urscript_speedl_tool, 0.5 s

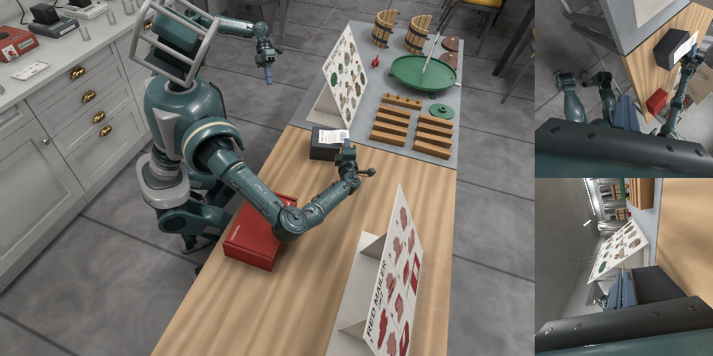R 304 838 913, 12 0 99, 8 100 -1, 0. L 12 775 1223, 16 73 -67, 36 -67 -65, 0. Base. Camera 1706, 0 75 66, 100 0 0

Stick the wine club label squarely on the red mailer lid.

speedl(in_tool([-0.015, -0.111, 0.010, 0.01, -0.09, -0.28]), a=5) # right
rq_move(255) # right
speedl(in_tool([0.107, 0.135, 0.089, 0.86, 0.46, 0.22]), a=5) # left
rq_move(255) # left
set_base([0.000, 0.000, 0.000])
